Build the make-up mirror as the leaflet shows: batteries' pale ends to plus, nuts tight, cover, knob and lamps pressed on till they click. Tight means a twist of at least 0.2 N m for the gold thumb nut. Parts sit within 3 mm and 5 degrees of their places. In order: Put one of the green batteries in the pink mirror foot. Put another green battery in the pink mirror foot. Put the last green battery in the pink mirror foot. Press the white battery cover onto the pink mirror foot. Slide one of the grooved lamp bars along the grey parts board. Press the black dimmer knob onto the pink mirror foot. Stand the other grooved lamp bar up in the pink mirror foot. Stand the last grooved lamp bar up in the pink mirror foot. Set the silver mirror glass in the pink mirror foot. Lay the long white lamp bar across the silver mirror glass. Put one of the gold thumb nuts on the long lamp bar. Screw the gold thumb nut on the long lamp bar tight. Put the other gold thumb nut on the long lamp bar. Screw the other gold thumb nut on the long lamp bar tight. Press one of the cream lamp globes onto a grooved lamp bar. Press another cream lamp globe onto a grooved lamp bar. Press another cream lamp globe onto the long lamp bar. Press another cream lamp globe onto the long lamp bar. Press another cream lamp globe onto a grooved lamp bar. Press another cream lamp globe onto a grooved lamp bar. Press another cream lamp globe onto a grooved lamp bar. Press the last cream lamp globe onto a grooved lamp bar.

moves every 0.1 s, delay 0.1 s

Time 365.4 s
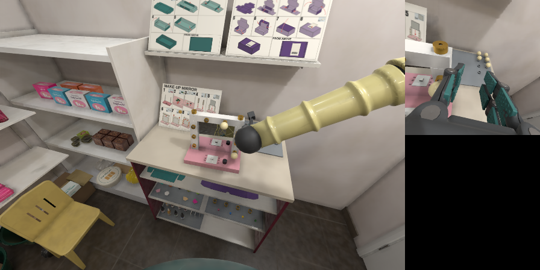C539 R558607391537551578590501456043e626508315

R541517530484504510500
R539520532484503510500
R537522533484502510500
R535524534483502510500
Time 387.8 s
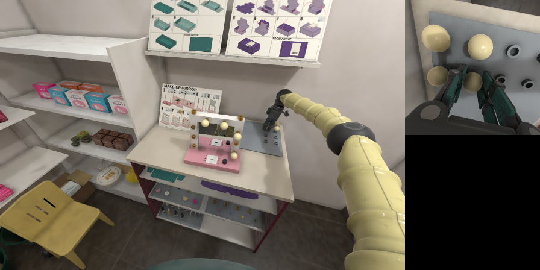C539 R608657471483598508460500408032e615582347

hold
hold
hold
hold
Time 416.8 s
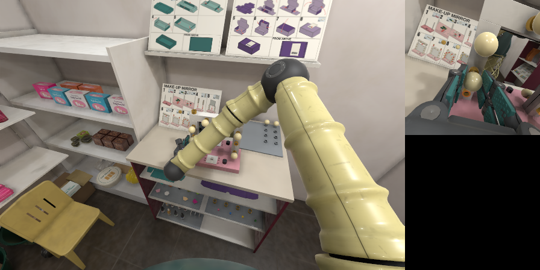C539 R484637407523518596597500476032e553539357

hold
R501500500
R501499500
R500498500
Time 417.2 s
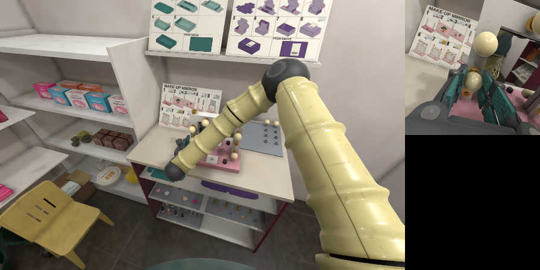C539 R484637407523518596597500477032e553539357

R499498500
R499500501
R500501503
hold
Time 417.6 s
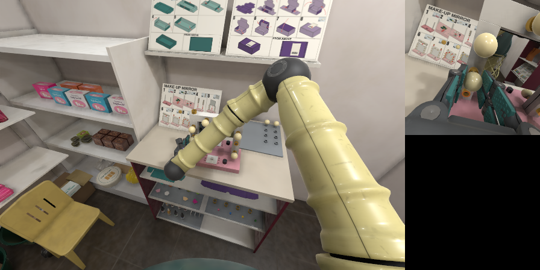C539 R484636407523519595597500476032e553539357

hold
hold
R501501506
R503502511e499500500
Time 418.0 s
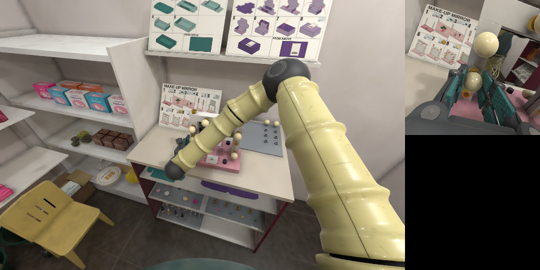C539 R484637408523518596597500477032e553539357

R502503508
R501503506
R500502502
R499501497
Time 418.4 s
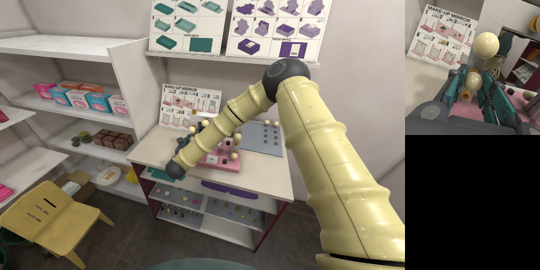C539 R485637410523518596597500477032e553539357

R498500496
hold
hold
R499500497500501500511
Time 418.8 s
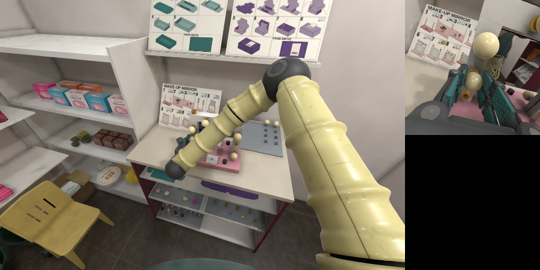C539 R485637409523518596597500477032e553538356

hold
R499500498
hold
hold
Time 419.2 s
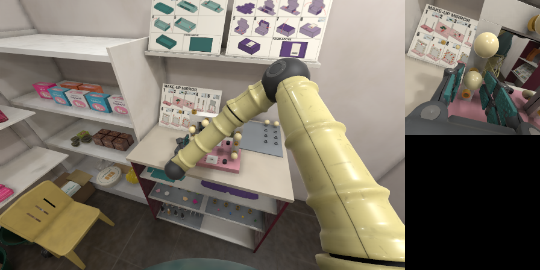C539 R485637408523518595597500476043e553539357

hold
hold
R496500487
R494499476499499499500
R497491472496497495500
